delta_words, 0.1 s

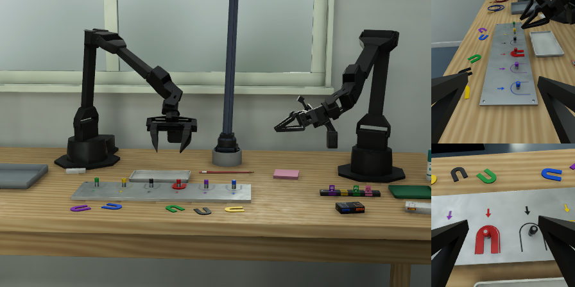R -135 446 1850, -5 66 -75, -100 -1 6, 66. L 178 371 1781, -91 42 -3, 4 15 99, 66. Camera 562, 0 23 97, 100 0 0

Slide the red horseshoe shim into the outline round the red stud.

done
